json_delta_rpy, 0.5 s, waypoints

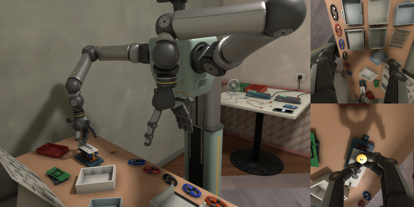R 471 -325 94, -2 0 -100, -83 -55 1, 2, tips 0 -11 143, 23 15 146, 0 9 145, -23 78 145. L 413 325 349, 1 0 -100, 100 0 1, 126, tips 0 76 145, 23 -74 147, 0 -74 147, -23 -74 147. Base. Camera 812 806 645, -57 -77 -30, -79 61 -5

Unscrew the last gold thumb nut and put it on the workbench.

{"right": {"position": {"x": 2.5, "y": -14.0, "z": 0.1}, "rotation": {"roll": 0.3, "pitch": -0.4, "yaw": 66.1}, "grip": 0.00, "thumb": {"thumb_x": 0.0, "thumb_y": 12.9, "thumb_z": -6.4}, "index": {"index_x": 0.0, "index_y": -16.2, "index_z": -6.5}, "middle": {"middle_x": 0.0, "middle_y": -10.0, "middle_z": -4.5}, "ring": {"ring_x": 0.0, "ring_y": 0.4, "ring_z": -0.5}}, "left": {"position": {"x": 1.2, "y": -2.1, "z": 0.0}, "rotation": {"roll": 0.1, "pitch": 0.1, "yaw": 0.0}}, "base": {"forward": 0.0, "left": -0.3, "turn_left": -0.1}}
